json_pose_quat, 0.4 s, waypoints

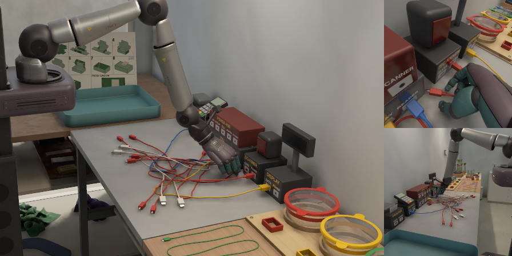R 620 -213 16, 40 14 -91, 34 -94 0, 12, tips 15 28 125, 15 65 125, 6 44 74, -10 41 66, -21 39 60. Base. Camera -226 -1654 799, 41 84 -36, 91 -42 4
{"arm": {"position": [0.620, -0.213, 0.016], "rotation": [0.038, -0.962, -0.167, -0.213], "gripper": 0.012, "thumb": [0.015, 0.028, 0.125], "index": [0.015, 0.065, 0.125], "middle": [0.006, 0.044, 0.074], "ring": [-0.010, 0.041, 0.066], "little": [-0.021, 0.039, 0.060]}, "base": [0.000, 0.000, 0.000]}

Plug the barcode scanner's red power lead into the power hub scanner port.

{"arm": {"position": [0.630, -0.211, 0.014], "rotation": [0.054, -0.946, -0.240, -0.210], "thumb": [0.015, 0.027, 0.124], "index": [0.015, 0.065, 0.126], "middle": [0.006, 0.043, 0.074], "little": [-0.022, 0.040, 0.059]}}
